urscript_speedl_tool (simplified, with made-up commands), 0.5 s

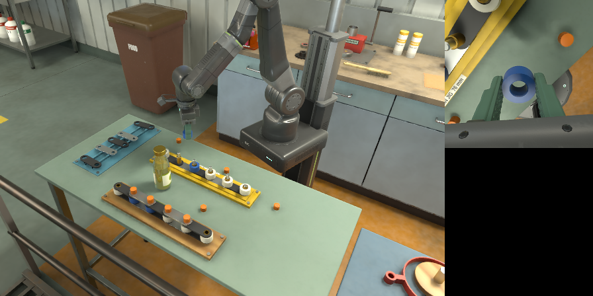R -110 735 1054, 0 100 0, -22 0 97, 35. Base. Camera 1689, 2 61 80, 100 -3 0

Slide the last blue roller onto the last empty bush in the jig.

speedl(in_tool([0.080, -0.141, -0.004, 0.00, 0.00, 0.00]), a=5)
rq_move(255)
set_base([0.000, 0.000, 0.000])
